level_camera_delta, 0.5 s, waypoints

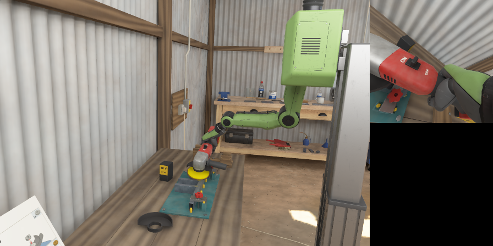R 143 479 1508, 10 98 18, -89 0 46, 1, tips 10 35 122, 20 55 121, 4 49 122, -12 61 121. Base. Camera 1405, 0 21 98, 100 -2 0

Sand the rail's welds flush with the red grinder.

R499495498499500501499t502520493i500493498m500496498r500498500 B500500500
